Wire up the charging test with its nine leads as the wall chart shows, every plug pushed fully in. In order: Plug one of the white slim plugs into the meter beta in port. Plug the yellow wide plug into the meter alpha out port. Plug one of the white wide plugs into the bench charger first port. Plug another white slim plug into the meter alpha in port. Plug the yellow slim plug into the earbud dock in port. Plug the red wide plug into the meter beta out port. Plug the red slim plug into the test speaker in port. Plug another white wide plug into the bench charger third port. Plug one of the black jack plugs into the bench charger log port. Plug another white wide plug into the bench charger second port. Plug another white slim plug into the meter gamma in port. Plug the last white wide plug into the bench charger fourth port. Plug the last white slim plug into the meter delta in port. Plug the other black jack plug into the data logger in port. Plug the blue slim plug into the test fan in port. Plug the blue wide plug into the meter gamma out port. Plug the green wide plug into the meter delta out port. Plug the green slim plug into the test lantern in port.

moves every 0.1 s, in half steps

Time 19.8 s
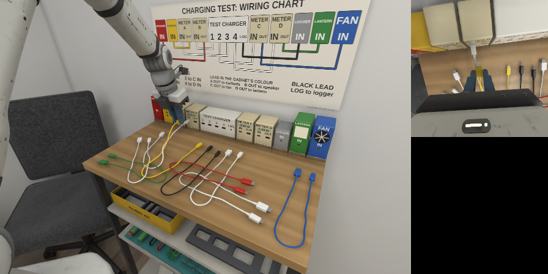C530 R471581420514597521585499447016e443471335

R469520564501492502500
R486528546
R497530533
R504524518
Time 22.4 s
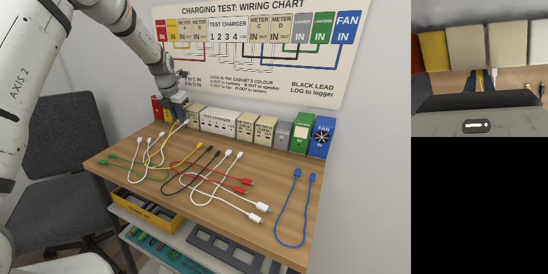C530 R470588435513597522587500450016e444481346

hold
hold
R499498498500500500500
hold
hold
hold
R500498500
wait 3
R500500500500500500510
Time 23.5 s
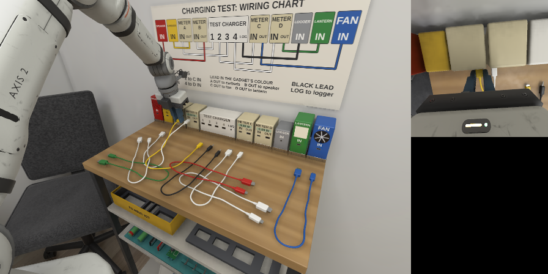C530 R470588435513597522586500450016e444481346

R500500500500500500504
hold
hold
hold
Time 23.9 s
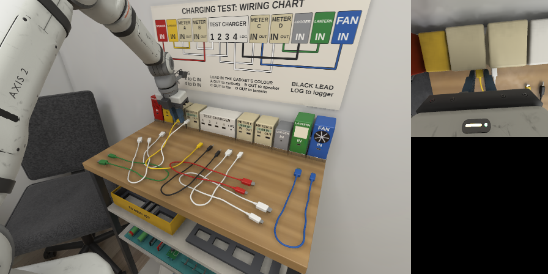C530 R470588435513597522586500450020e444481346

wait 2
R497488495
R495476489
R492464486500498500500
R489462483500496500510
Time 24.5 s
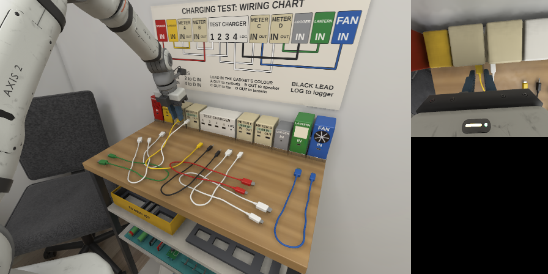C530 R469585434513597522587500450020e443479344

R480472482500490500500
R470484478500484500500
R454494472500474500500
R441498466500466500500
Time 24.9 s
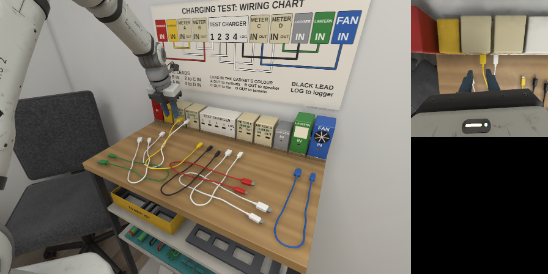C530 R463580429510597524592500460030e440474339

R440502464500464500500
R452510471500470500500
R471518483500482500500
R485526491498490501500
